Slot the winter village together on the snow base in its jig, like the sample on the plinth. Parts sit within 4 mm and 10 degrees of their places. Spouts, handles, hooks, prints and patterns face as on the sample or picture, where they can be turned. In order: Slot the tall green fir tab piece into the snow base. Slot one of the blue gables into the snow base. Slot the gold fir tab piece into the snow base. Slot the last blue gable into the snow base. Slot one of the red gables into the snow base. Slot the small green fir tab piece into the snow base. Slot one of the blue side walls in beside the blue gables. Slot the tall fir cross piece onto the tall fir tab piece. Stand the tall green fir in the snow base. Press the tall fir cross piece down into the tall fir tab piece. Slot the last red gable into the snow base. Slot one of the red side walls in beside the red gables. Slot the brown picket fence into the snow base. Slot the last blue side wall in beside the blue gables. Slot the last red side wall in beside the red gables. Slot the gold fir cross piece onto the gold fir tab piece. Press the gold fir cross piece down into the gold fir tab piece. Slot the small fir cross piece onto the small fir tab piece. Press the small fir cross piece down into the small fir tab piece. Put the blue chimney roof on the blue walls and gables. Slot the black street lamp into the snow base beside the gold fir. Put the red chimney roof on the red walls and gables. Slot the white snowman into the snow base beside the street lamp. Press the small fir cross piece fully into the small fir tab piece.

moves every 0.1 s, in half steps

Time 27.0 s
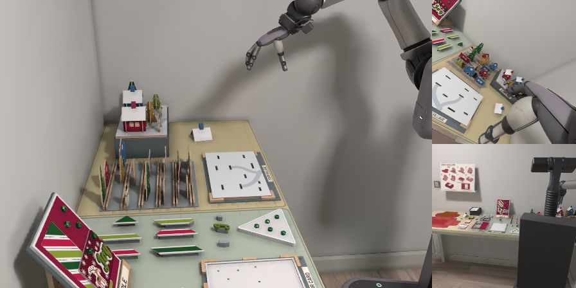C526 R538579541500600500400500510080t513490603i518589604m503590605r489590602e624527581

R500498498
hold
Ri501500500r500491501
Rm501500500r500464495
Ri502500500m502500500r502447472
Rr502458456
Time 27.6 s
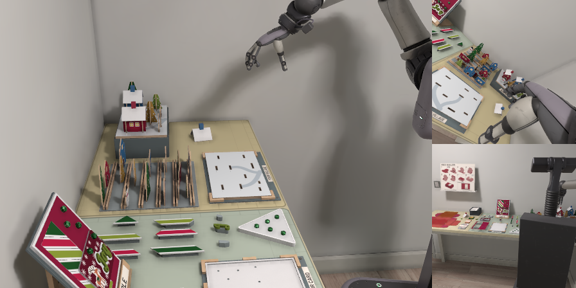C526 R538579541500600500400500510080t513490603i519589604m504590605r489552595e624527581

Rr502482464
Rr501497483
Rr500499494
Rr500500495
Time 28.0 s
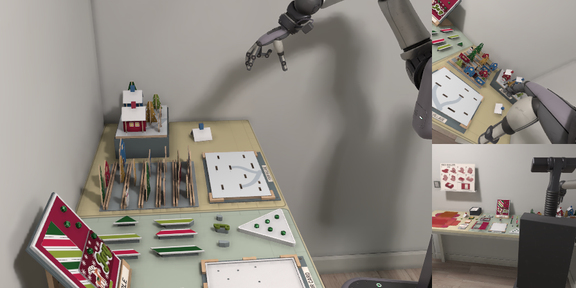C526 R538579541500600500400500510080t513489603i520589604m505590605r492533559e624527581

R502494498
R502482498e500482500
R502462498e500464500
R500442498e500448500
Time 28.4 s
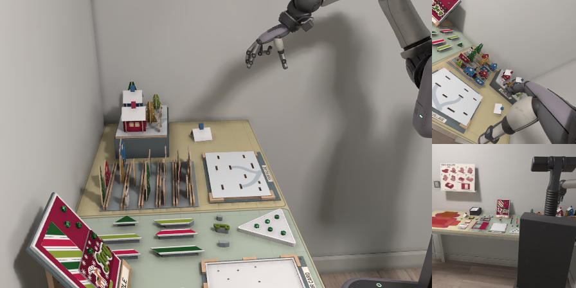C526 R538577541500600500400500510080t513489603i520589604m505590605r491534555e624525581

R500430498e500442498
R500432498e500442498
R500440498e500442498
R503444497e500442500
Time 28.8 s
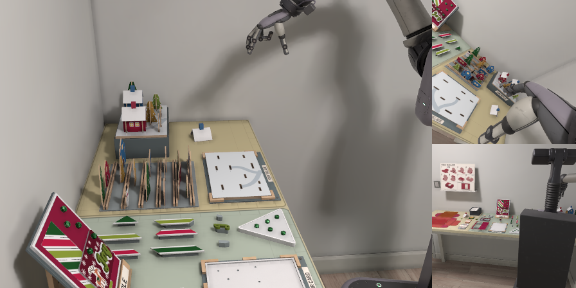C526 R538567541500600500400500510080t513489603i520589604m505590605r491534555e624516581

R502454498e498442502
R502468498e498456502
hold
R500494498
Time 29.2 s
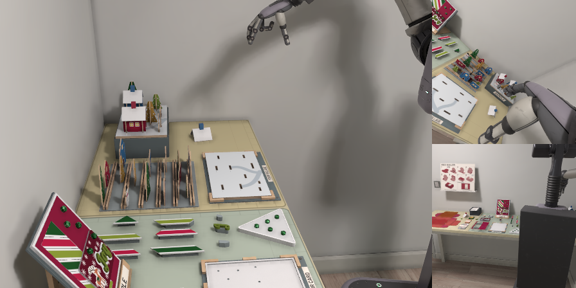C526 R538561541500600500400500510080t513489603i520589604m505590605r491534555e624508581

hold
hold
B501501500
B504505502
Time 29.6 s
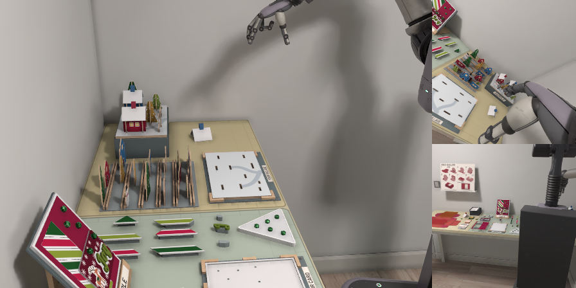C526 R538561541500600500400500510080t513489603i520589604m505590605r491534555e624508581

B509511504
B515519506
B521526508
B527532510
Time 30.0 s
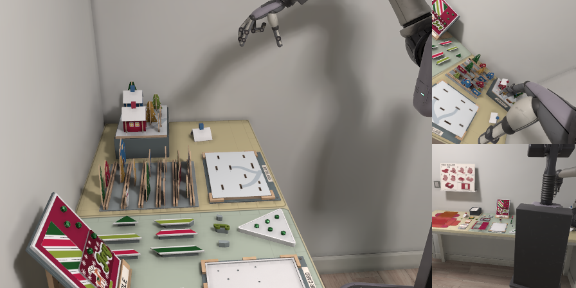C526 R530561530500600500400500508080t513489603i520589604m505590605r491534555e616508573

B531538512
B535543514
B538547515
B541550516
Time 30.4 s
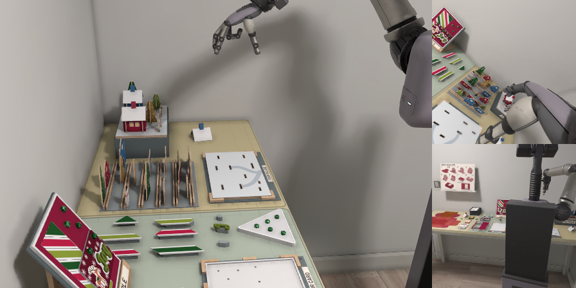C526 R512561507500600500400500503080t513489603i520589604m505590605r491534555e598508555

B543553517
B544555518
B545557518
B545557518
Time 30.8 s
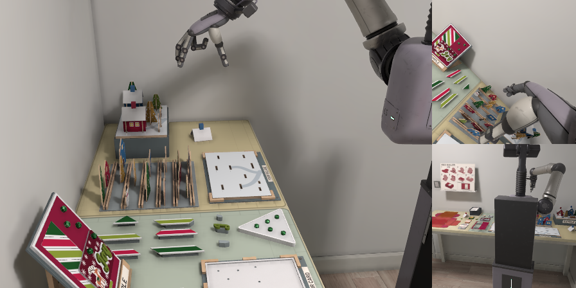C526 R492561477500600500400500498080t513489603i520589604m505590605r491534555e576508529

B544555518
B543553517
B541551516
B538547515
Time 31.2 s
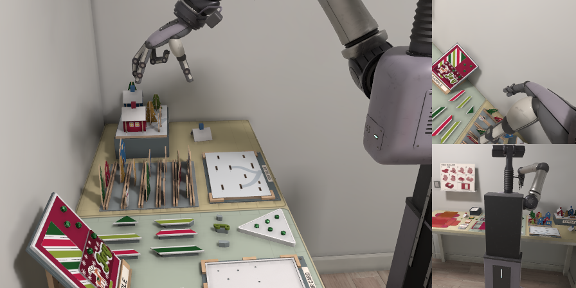C526 R475561447500600500400500493080t513489603i520589604m505590605r491534555e556508503

B534543514
B531538513
B526532511
B521525508
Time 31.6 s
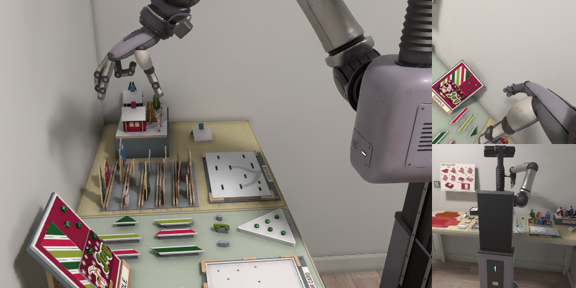C526 R463561426500600500401500490080t513489603i520589604m505590605r491534555e542508484

B516519506
B510512504
B504506502
hold
